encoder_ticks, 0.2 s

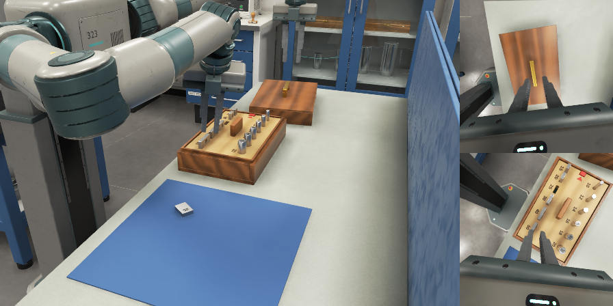R joints 93 37 -82 122 -71 83 -24, 445 -77 108, -19 25 -95, 93 35 -9, 17. L joints 112 65 -97 109 -77 99 -39, 531 403 163, 0 0 -100, 99 11 0, 32. Torso joints 636. Base. Camera 788 -891 484, -30 84 -45, 94 34 0
3107,2474,1110,3437,1242,2989,1770,17,3320,2784,946,3287,1172,3174,1604,32,636,0,0,2048

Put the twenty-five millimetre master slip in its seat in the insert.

3051,2560,1149,3398,1306,3010,1549,39,3320,2784,946,3287,1172,3175,1604,32,636,0,0,2048
